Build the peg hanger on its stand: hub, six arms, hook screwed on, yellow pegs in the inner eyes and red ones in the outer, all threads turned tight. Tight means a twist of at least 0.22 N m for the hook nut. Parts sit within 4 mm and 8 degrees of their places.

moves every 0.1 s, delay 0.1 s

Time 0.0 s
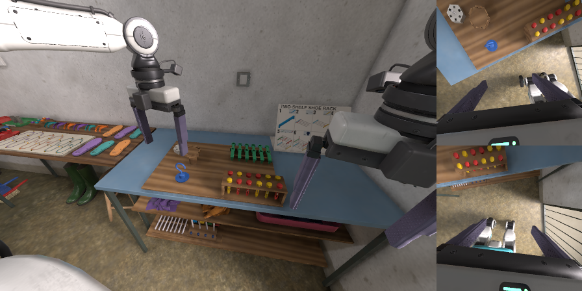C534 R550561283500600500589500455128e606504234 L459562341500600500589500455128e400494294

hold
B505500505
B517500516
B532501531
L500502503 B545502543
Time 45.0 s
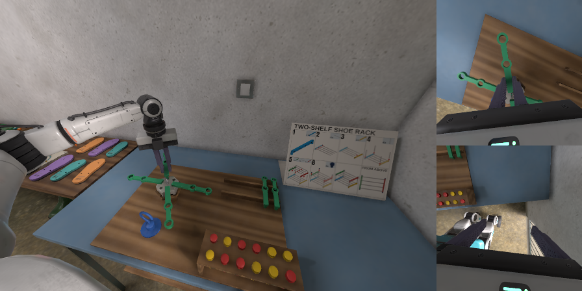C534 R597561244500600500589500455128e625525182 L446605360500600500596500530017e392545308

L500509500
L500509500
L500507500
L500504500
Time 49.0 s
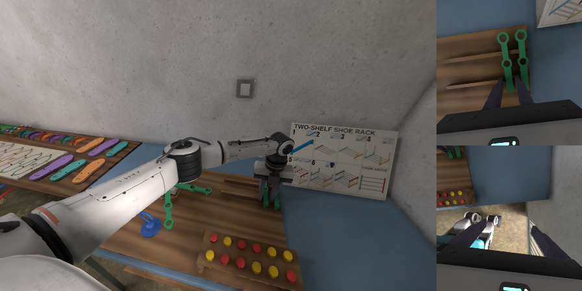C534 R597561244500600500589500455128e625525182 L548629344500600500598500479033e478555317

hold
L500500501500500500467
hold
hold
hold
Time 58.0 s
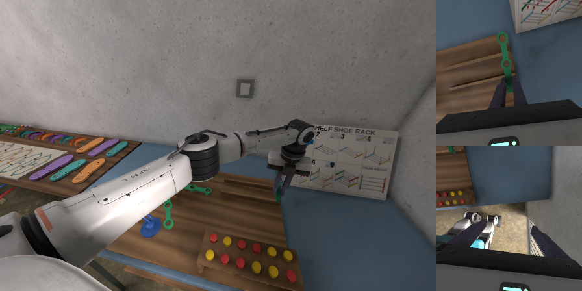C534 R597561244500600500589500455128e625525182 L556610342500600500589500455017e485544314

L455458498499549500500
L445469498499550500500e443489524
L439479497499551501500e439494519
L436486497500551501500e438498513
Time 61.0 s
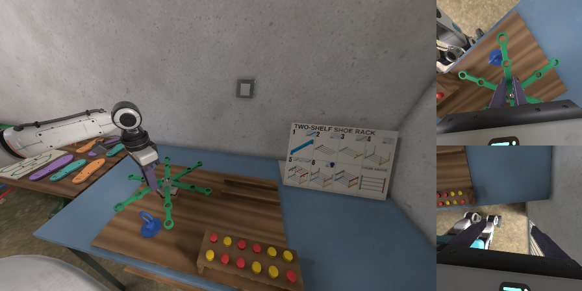C534 R597561244500600500589500455128e625525182 L441603337500600500427500568017e380542295

L500506500
L500508500
L500510500
L500509500
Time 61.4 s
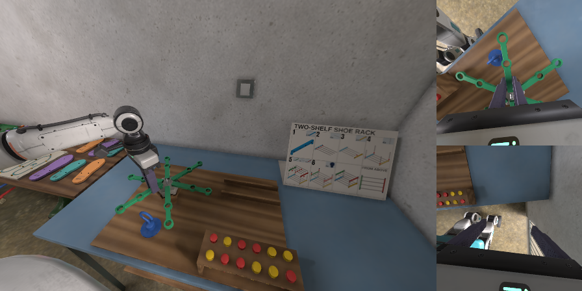C534 R597561244500600500589500455128e625525182 L441607337500600500427500568017e379543295

L500507500
L500504500
hold
hold
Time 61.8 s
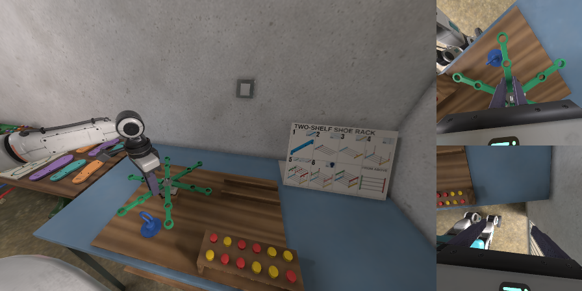C534 R597561244500600500589500455128e625525182 L441609337500600500427500568017e379543294

L500500500500501500519
hold
hold
hold
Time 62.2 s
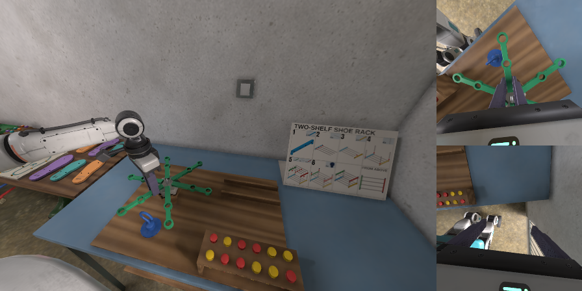C534 R597561244500600500589500455128e625525182 L441609337500600500427500569023e379543294

hold
hold
L500498500500499500500
L500489500500497500500
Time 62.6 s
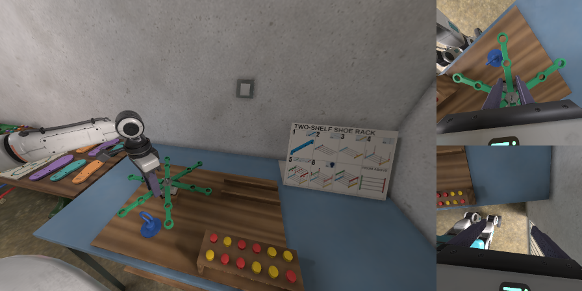C534 R597561244500600500589500455128e625525182 L441608337500600500427500568036e379543294

L500479499500493500500
L500476496500475500500
L499479491500455500500
L497485484500447500500
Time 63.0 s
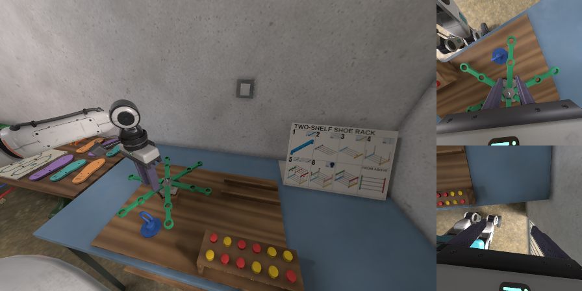C534 R597561244500600500589500455128e625525182 L441598334500600500404500526036e379542294

L497490480500445500500
L497496477499445500500
L496499476499445500500
L496502476499445500500
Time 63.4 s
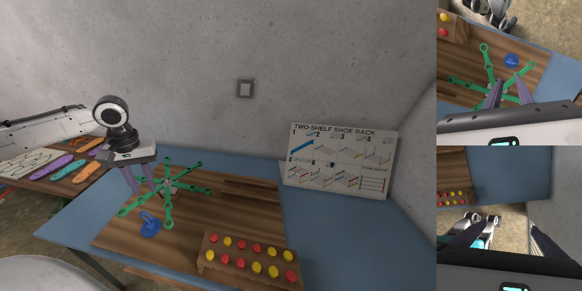C534 R597561244500600500589500455128e625525182 L439596326500600500410500455036e375540288

L497505478500448500500
L498509485500461500500
L499512493499475500500
L500511497499488500500
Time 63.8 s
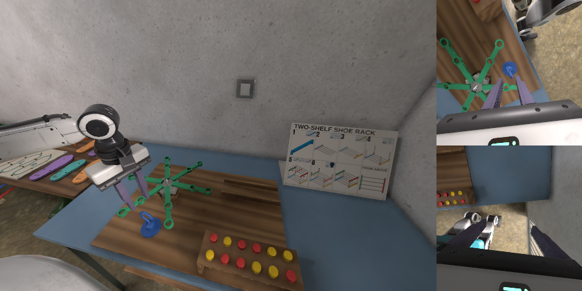C534 R597561244500600500589500455128e625525182 L438600319500600500451500413036e373539283

L500507499
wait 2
L500500500500500500500
hold
L500502500500498500500
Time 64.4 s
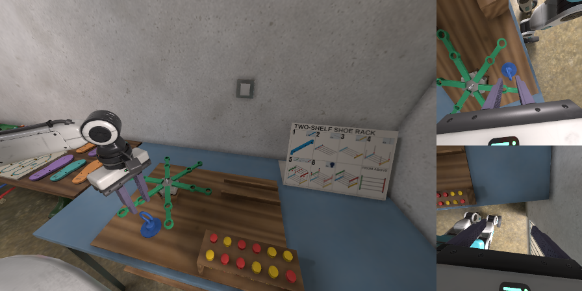C534 R597561244500600500589500455128e625525182 L438602318500600500454500411036e372539283

L500511500500490500500
L500522500500483500500
L500529500500487500500
L500532500
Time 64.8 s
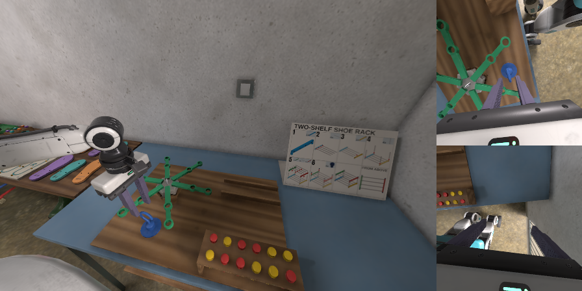C534 R597561244500600500589500455128e625525182 L438609318500600499469499405036e373539283

L500532500
L500532500
L500529500
L500524500
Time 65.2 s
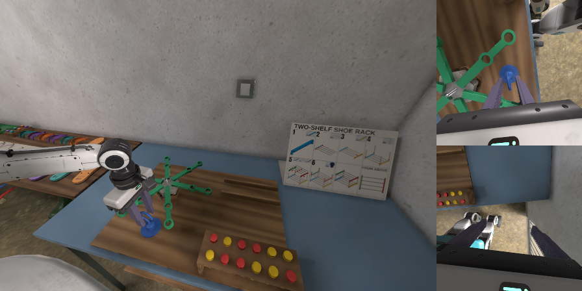C534 R597561244500600500589500455128e625525182 L438623318499600499471499404036e373540285

L500514500
hold
hold
hold
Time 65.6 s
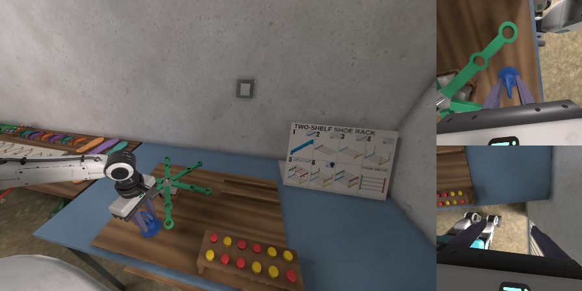C534 R597561244500600500589500455128e625525182 L438628318500600500471499404036e374541286

hold
L500500500500500500464
hold
hold
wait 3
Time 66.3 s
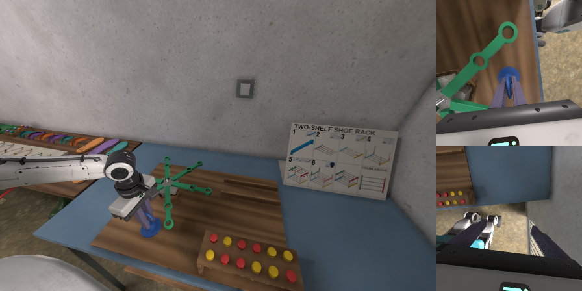C534 R597561244500600500589500455128e625525182 L438628318500600500471499404008e374541286

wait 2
L501499500
L506495498
L511488496
L509474497
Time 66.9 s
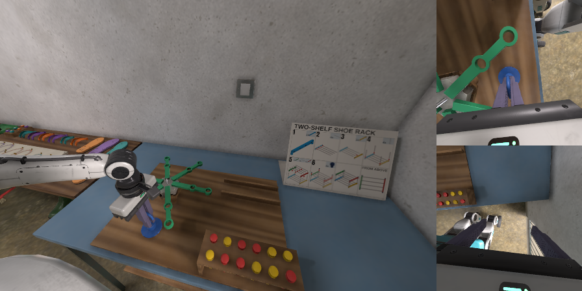C534 R597561244500600500589500455128e625525182 L440625317500600500471499404007e374541287

L505461499
L501449499
L500443500500499500500
L500451500500492500500
